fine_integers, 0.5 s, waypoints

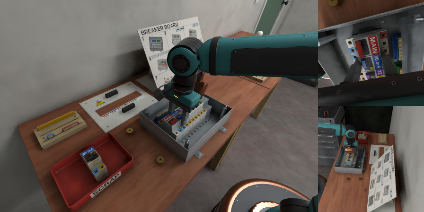R 589 -19 63, 0 0 -100, 94 -34 0, 44. Base. Camera 488 373 460, 31 -69 -66, -90 -43 3
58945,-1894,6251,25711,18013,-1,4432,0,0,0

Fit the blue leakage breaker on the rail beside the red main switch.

58953,-1863,6442,25715,18020,-13,5631,-14,12,-2
